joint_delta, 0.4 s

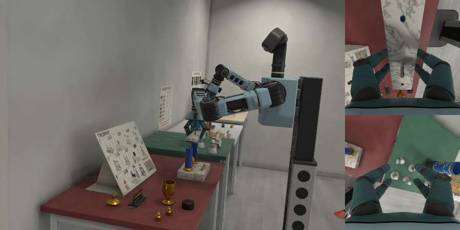R joints 49 77 -28 126 73 -98 107, 455 -345 364, 41 -11 -91, 33 -91 25, 48, tips 19 -32 131, 19 32 131, -19 33 131, -19 -33 131. L joints 71 13 -76 90 -109 99 -107, 447 -11 217, 0 0 -100, -100 0 0, 50, tips 19 33 130, 19 -33 131, -19 -33 131, -19 33 131. Torso joints 731. Base. Camera 120 1843 587, 24 -96 -14, -97 -25 6

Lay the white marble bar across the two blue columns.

R500501500501501500500501t500500500i500500500m500500500r500500500 L502492494470491486480485t500481496i500531491m500530491r500470491 B500500500
